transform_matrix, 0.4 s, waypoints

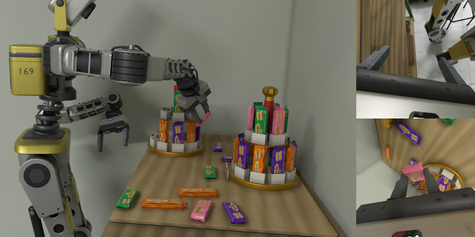R 514 -139 1035, 48 40 -78, -74 -30 -61, 36. L 212 113 858, -5 -62 -78, -82 47 -32, 110. Base. Camera 180 -1387 1292, 19 96 -20, 98 -19 4
right matrix: 0.480 -0.736 0.477 0.514 -0.864 -0.302 0.404 -0.139 -0.153 -0.606 -0.781 1.035; gripper: 0.036
left matrix: -0.567 -0.822 -0.048 0.212 -0.626 0.468 -0.623 0.113 0.535 -0.324 -0.780 0.858; gripper: 0.110
base: 0.000 0.000 0.000

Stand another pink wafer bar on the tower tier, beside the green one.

right matrix: 0.821 -0.286 0.494 0.455 -0.499 -0.780 0.377 -0.110 0.278 -0.556 -0.784 1.077; gripper: 0.034
left matrix: -0.567 -0.822 -0.048 0.212 -0.626 0.468 -0.623 0.113 0.535 -0.324 -0.781 0.858
